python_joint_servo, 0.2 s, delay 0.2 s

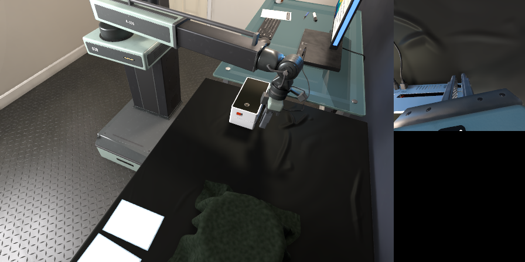R joints -81 295 -4 -95 -21, 187 781 27, 5 -9 -99, 98 21 3, 14. Torso joints 529. Camera 870 798 689, -60 -27 -75, -42 91 1
arm.servo_j([-1.420, 0.295, -0.068, -1.655, -0.365])
arm.gripper.move(0.014)
torso.move(0.529)

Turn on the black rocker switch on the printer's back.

arm.servo_j([-1.415, 0.286, -0.070, -1.659, -0.371])
